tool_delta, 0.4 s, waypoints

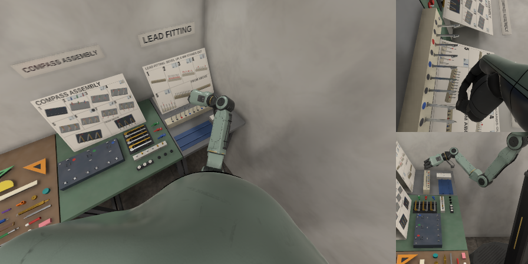R -9 616 660, -5 61 79, -98 -20 8, 0, tips 22 49 129, 25 61 130, 8 53 80, -14 50 71. Base. Head 14 56. Camera 1531, 0 83 56, 100 0 0

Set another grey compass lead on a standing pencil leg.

R502500501500500500500t501503498i500497499m500500502r500500501 B500500500
